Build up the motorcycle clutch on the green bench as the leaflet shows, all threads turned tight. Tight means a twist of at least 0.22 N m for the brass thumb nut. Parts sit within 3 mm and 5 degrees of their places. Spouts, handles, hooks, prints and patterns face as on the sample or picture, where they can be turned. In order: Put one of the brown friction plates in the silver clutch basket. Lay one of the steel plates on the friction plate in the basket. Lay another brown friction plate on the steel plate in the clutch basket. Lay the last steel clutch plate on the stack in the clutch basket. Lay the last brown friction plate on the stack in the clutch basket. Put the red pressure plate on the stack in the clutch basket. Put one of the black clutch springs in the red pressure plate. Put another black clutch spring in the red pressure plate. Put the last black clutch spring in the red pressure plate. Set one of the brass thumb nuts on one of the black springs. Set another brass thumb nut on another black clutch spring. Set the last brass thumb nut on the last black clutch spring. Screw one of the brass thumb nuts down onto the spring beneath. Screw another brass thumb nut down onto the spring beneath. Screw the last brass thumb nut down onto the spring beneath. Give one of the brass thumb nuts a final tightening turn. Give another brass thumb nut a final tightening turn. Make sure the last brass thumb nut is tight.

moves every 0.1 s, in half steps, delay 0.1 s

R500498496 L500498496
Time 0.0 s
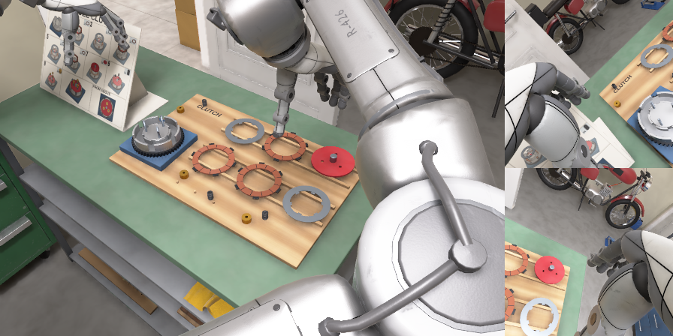C545 R518596377500600500576500565104t509490633i525612635m507613635r489613631e527554278 L414604442500600500424500435104t509510633i525388635m506387635r489387631e320602420

L502498496
L510500496
L524506496498500498500e518500508
L540512495494498496500e522502510
L556518491494498494500e536498515
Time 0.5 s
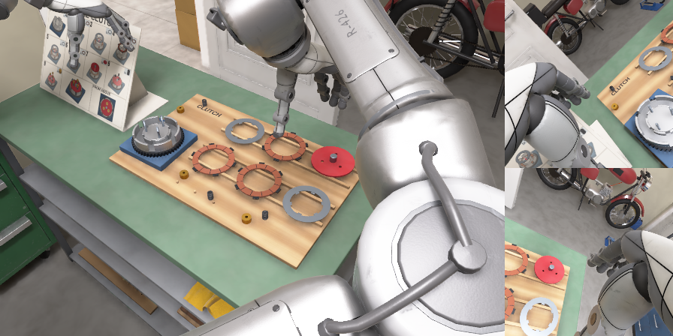C545 R519596377500600500576500565104t509490633i525612635m507613635r489613631e527554278 L419606442501600498425499434104t509510633i525388635m506387635r489387631e324602421

L570522487494498492500e542500517
L582528484492498492500e550498519
L592532478492496492500e560492521
L597534474492496492500e564488521
L601536470494498492500e566488519
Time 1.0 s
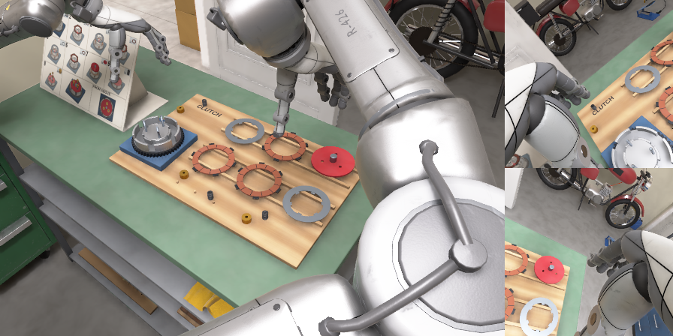C545 R519597377500600500576500565104t509490633i525612635m507613635r489613631e527554278 L442615437507599490427498432104t509510633i525388635m506387635r489387631e337600426

L601538466494498492500e570482517
L597542462496498494500e568472517
L591544462e570468515
L583540464500498496500e570468511
L571538469502498496500e560462509
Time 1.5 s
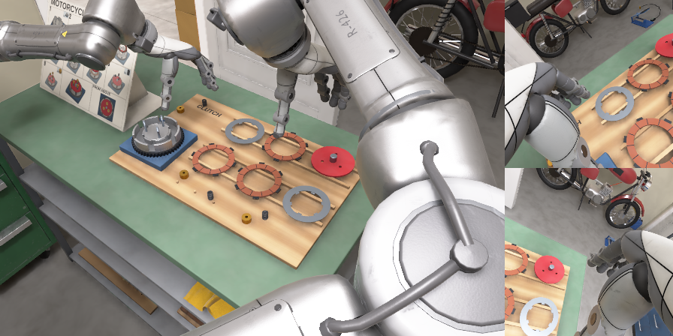C545 R519596377500600500576500565104t509490633i525612635m507613635r489613631e527554278 L467626428510599487428498431104t509510633i525388635m506387635r489387631e356592431

L559538473e554460507
L546534479504498498500e552466503
L538528485504498498500e546468501
L528522489504500498500e540468501
L520518492504500500500e532476501
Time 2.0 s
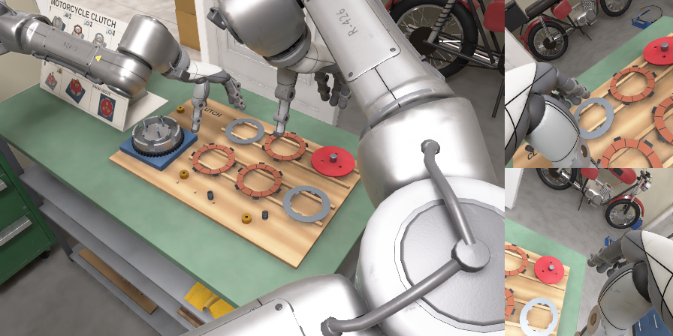C545 R519597377500600500576500565104t509490633i525612635m507613635r489613631e527554278 L480636423511599490428501430104t509510633i525388635m506387635r489387631e368582432

L514512496504500500500e524484498
L506506496e516490500
R498498498 L502502496e510496500
Le508502502
L500498498
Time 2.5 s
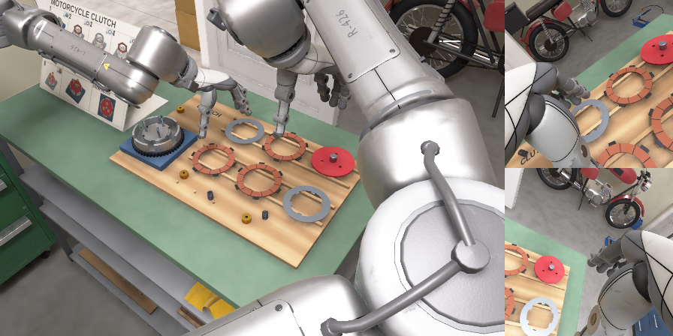C545 R519596377500600500576500565104t509490633i525612635m507613635r489613631e527554278 L482638423511599492428502430104t509510633i525388635m506387635r489387631e371578431

hold
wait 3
L498496496
hold
hold
hold
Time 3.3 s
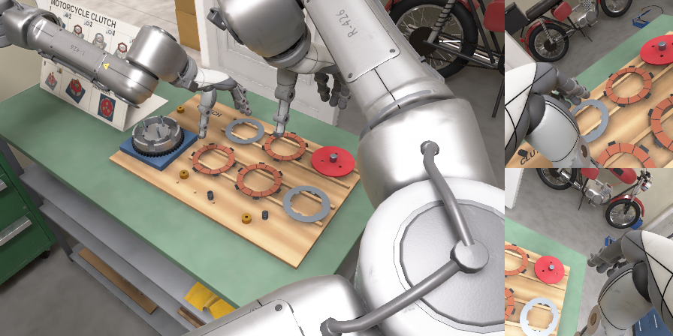C545 R519596377500600500576500565104t509490633i525612635m507613635r489613631e527554278 L482637423511599492428502430104t509510633i525388635m506387635r489387631e371578431

Li499500500m500502500
Li497500500m499521498r499511501
Li494500500m498547484r499545493
Li493500500m500559458r500564468
Lm501543454r501555443
Li497500500m502519466r502526449
hold
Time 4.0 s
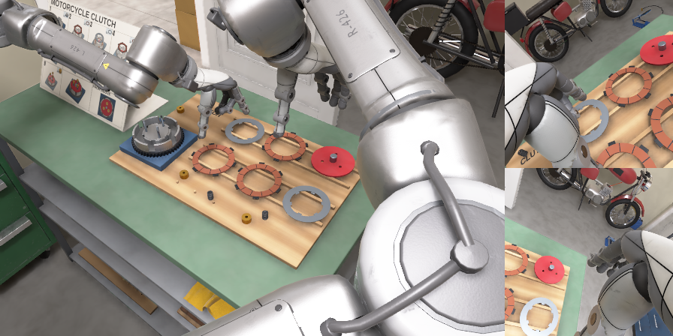C545 R519596377500600500576500565104t509490633i525612635m507613635r489613631e527554278 L482637423511599492428502430074t509510633i517389635m506451592r489456589e371578431

Lm500502493
Lt501498501i500503501m500500495r500500497
R500494490 L500504498t501494501i500507501
R504486476 L500518498t502491501i500510501
R509476460 L498532498502498500500t502490500i500510500
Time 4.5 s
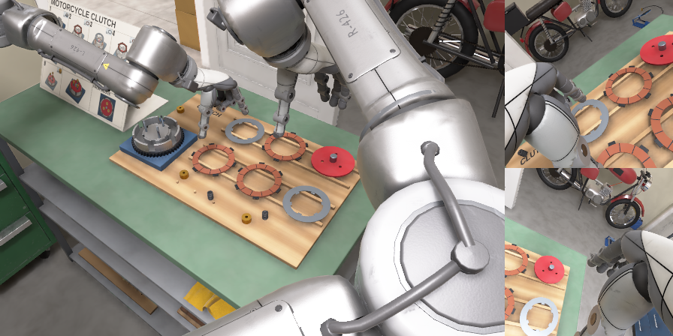C545 R519596376500600500576500565104t509490633i525612635m507613635r489613631e528554276 L482638423511599492428502430068t509507634i516394636m506453581r489457571e371579431

R513472446 L498540498t501493500i500510500
R515474436 L500540498i500510497
R517478428 L500538498t501498498i500511493
R517484424 L500530498t501494499i500510490
R517490424 L498526498t502491496i500510491
